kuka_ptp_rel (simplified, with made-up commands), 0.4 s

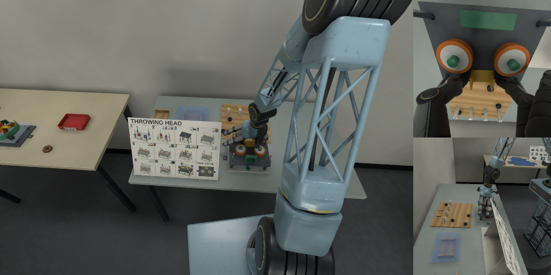R joints 16 32 6 130 -27 7 -64, 588 -97 917, 20 -4 -98, 19 98 0, 62, tips 0 -44 176, 30 124 157, 0 42 178, -30 124 157. Torso joints 569. Base. Camera 15 194 1714, 61 -8 -79, -12 -99 0

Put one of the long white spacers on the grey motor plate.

PTP_REL {A1 3.18, A2 -3.04, A3 3.53, A4 0.06, A5 0.88, A6 3.42, A7 -1.27}
GRIP(63.2)
